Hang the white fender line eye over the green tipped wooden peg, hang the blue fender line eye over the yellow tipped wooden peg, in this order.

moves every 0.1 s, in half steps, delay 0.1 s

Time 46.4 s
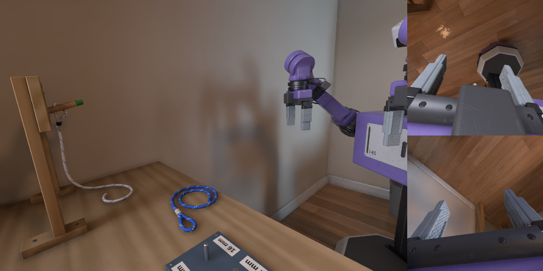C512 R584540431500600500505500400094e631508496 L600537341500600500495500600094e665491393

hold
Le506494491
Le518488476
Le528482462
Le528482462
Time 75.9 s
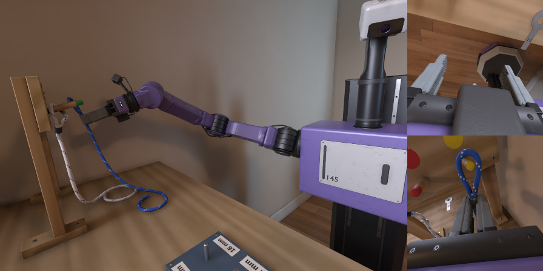C512 R408516396412527461463513592012e513538469 L609537268500600500434500575094e636488347

R464510472
R467510474
R469510477
R479508484
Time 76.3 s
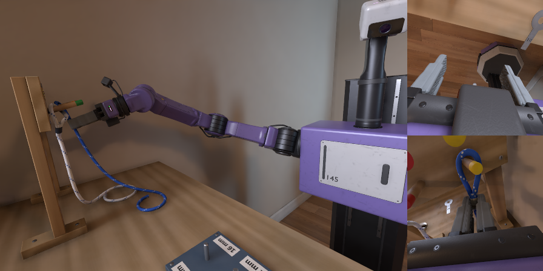C512 R402518392412528461463513592012e511537461 L609537268500600500434500575094e636488347

R488508490
hold
R500502500
hold
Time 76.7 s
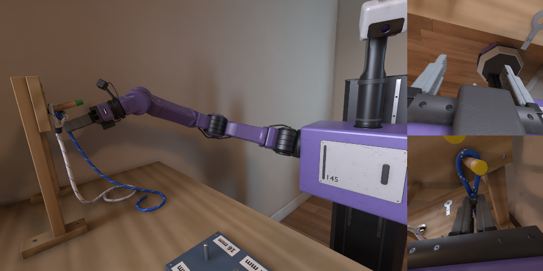C512 R400520390412527461463513592012e510537458 L609537268500600500434500575094e636488347

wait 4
R500498502
hold
hold
R502498500500500500522
hold
hold
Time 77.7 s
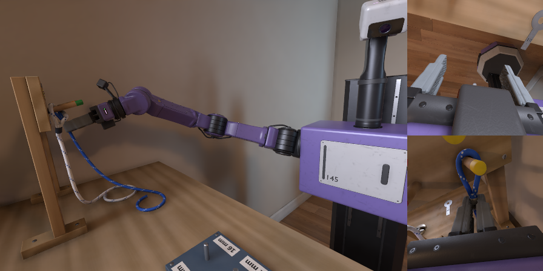C512 R400519390412527461463513592026e510537458 L609537268500600500434500575094e636488347

hold
R502500502
R507498505
R519496515
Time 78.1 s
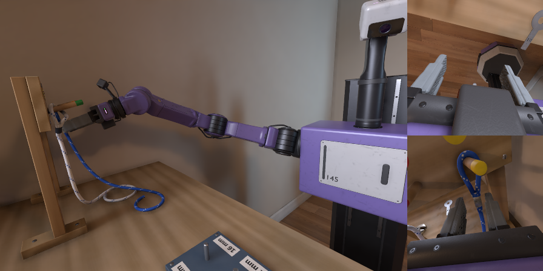C512 R400519390412527461463513592034e511537459 L609537268500600500434500575094e636488347

R533492526
R548488540
R564480547
R575470553
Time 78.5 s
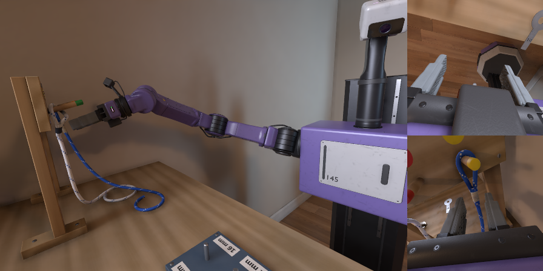C512 R405518394412527461463513592034e512538465 L609537268500600500434500575094e636488347

R583462552
R586454549
R583452544
R574456535
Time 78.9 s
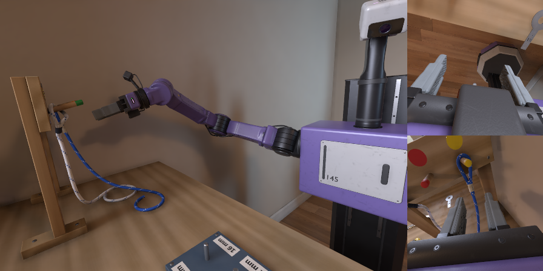C512 R420512404412527461463513592034e518540479 L609537268500600500434500575094e636488347

R556466526
R535478516
hold
hold
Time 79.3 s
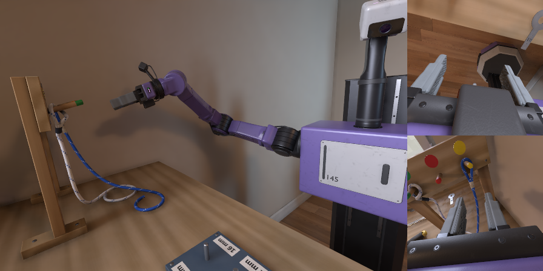C512 R428506408412527461463513592034e520541483 L609537268500600500434500575094e636488347

hold
hold
hold
hold
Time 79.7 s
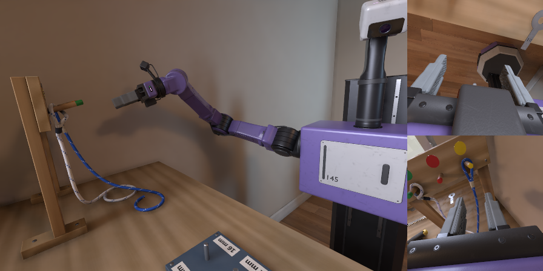C512 R429506409412527461463513592034e520541483 L609537268500600500434500575094e636488347

hold
hold
hold
hold
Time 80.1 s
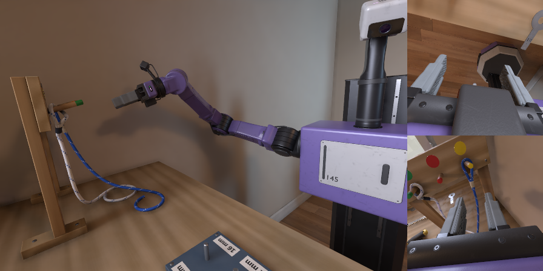C512 R429506409412527461463513592034e520541483 L609537268500600500434500575094e636488347

done
